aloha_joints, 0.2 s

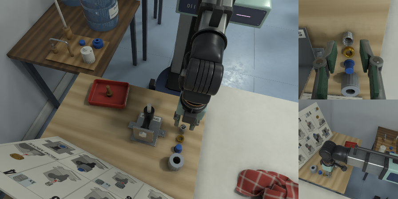R joints -1 87 58 58 0 -87 1, 625 8 50, 0 0 -100, 0 100 0, 35. Torso joints 639. Camera 922 -31 617, -52 -13 -84, -28 96 2
[-0.015, 1.516, 0.058, 0.058, -0.003, -1.517, 0.017, 0.37, 0.639]

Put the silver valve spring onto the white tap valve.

[-0.014, 1.511, 0.058, 0.058, -0.001, -1.510, 0.016, 0.37, 0.639]
